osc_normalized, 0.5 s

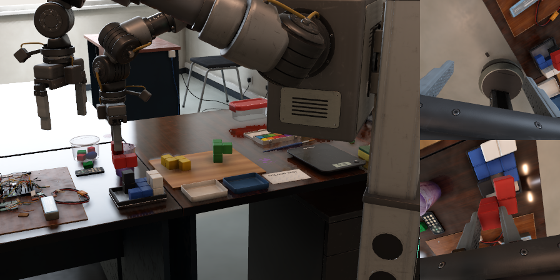R 601 24 154, 0 0 -100, -66 75 0, 29. L 560 273 303, 0 0 -100, 0 -100 0, 110. Base. Camera -187 1159 621, 39 -86 -32, -91 -41 -1

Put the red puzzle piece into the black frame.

[0.003, 0.016, -0.089, -0.003, 0.007, 0.122, 0.99, 0.000, 0.000, 0.000, 0.000, 0.000, 0.000, -1.00, 0.000, 0.000, 0.000]
